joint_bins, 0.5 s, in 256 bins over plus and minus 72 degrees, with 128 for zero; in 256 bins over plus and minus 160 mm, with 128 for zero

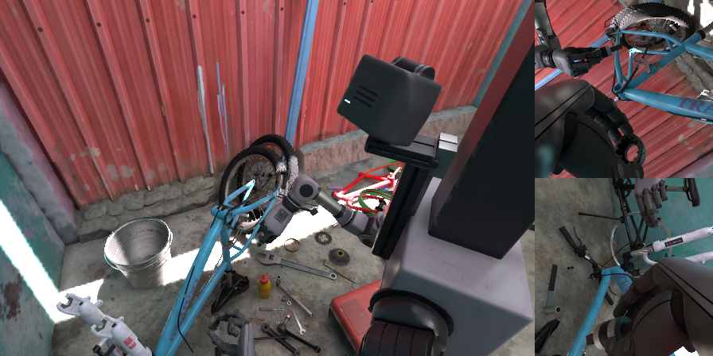R joints 8 17 115 -127 88 97, 447 -141 516, 49 0 -87, -1 100 0, 24, tips 16 26 124, 22 63 126, 5 67 125, -12 43 56, -28 40 51. L joints -26 15 110 -66 32 -13, 425 197 514, 100 0 0, 0 100 0, 32, tips 15 -22 124, 22 -69 125, 5 -70 125, -12 -42 56, -28 -39 51. Torso joints 102. Base. Camera 149 463 1335, 35 -69 -64, -89 -46 1

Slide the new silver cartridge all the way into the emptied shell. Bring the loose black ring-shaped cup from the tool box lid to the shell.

127 129 129 128 126 127 23 128 128 128 128 128 128 128 128 128 128 128 128 128 128 128 128 128 128 128 128 128 46 128 128 128 128 128 128 128 128 128 128 128 128 128 128 128 128 128 128 128
